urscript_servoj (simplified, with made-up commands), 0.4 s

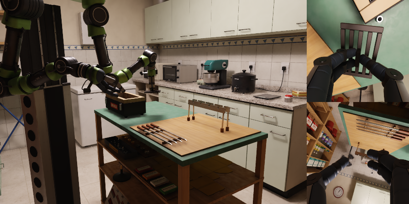R joints -11 -29 141 1 -35 -133, 439 -82 289, 53 59 -60, -84 41 -34, 34, tips 0 -26 146, 12 25 147, -12 25 147. L joints 62 2 119 -24 -96 -136, 244 588 194, 9 -9 -99, -38 92 -11, 2, tips 0 9 144, 12 -9 146, -12 -9 146. Torso joints 792. Base. Camera 1025 -883 440, -46 87 -20, 89 46 -2
right: servoj([-0.1872, -0.5104, 2.4575, 0.0166, -0.6178, -2.3177])
right: rq_move(187)
right: set_thumb([0.000, -0.026, 0.146])
right: set_index([0.012, 0.025, 0.147])
right: set_middle([-0.012, 0.025, 0.147])
left: servoj([1.0827, 0.0341, 2.0804, -0.4168, -1.6773, -2.3758])
left: rq_move(252)
left: set_thumb([0.000, 0.009, 0.144])
left: set_index([0.012, -0.009, 0.146])
left: set_middle([-0.012, -0.009, 0.146])
set_torso([0.792])
set_base([0.000, 0.000, 0.0000])

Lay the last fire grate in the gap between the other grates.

right: set_index([0.012, 0.025, 0.146])
left: servoj([1.3663, -0.0887, 2.1994, -0.4538, -1.6958, -2.3061])
left: rq_move(255)
left: set_thumb([0.000, -0.016, 0.130])
left: set_index([0.012, 0.010, 0.136])
left: set_middle([-0.012, 0.012, 0.136])
set_base([0.000, 0.000, -0.0002])
